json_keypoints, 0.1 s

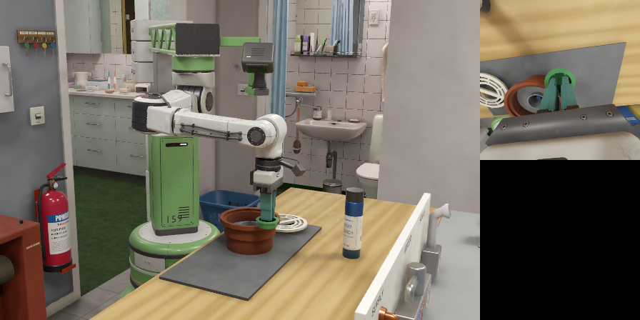R 837 90 145, 0 0 -100, 77 -64 0, 11. Base. Camera 2078 -364 591, -93 28 -22, 29 96 1
{"arm": {"points": [836.6, 89.6, 265.2, 825.3, 100.1, 145.2, 849.0, 80.1, 145.2]}, "base": [0.0, 0.0, 0.000]}

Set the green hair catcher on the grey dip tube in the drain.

{"arm": {"points": [790.1, 86.0, 282.8, 778.5, 96.0, 162.9, 800.8, 77.9, 162.7]}, "base": [0.1, -0.1, 0.000]}
